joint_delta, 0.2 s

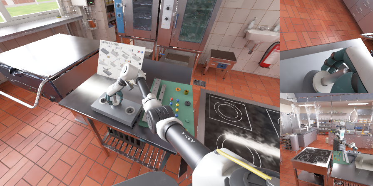R joints 53 -1 44 -143 95 96, 580 -24 82, -1 0 -100, 2 100 0, 41, tips 15 17 124, 24 73 125, 6 73 123, -10 43 56, -22 42 51. Torso joints 435. Base. Head -17 44. Camera 72 -27 622, 69 -21 -69, -29 -96 0

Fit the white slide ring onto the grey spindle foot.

R499499501497501501515t500493500i500509500m500511501r500499503l501498502 B500500500 E500500
